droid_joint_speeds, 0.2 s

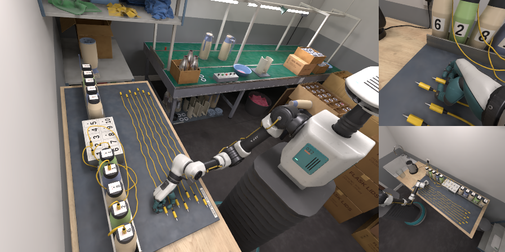R joints 13 12 98 30 -67 19, 532 -217 9, 8 48 -88, 99 -14 2, 9, tips 19 30 105, 18 65 107, 6 43 74, -10 41 66, -21 39 60. Torso joints 427. Base. Camera 792 17 870, -54 -50 -68, -80 57 21

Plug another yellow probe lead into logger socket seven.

[0.00, 0.00, 0.00, 0.00, 0.00, 0.00, 0.97, 0.001, 0.035, -0.012, 0.003, -0.024, -0.014, 0.000, 0.001, -0.013, 0.000, 0.000, -0.015, 0.004, 0.000, -0.010, 0.000, 0.000, 0.000, 0.00]
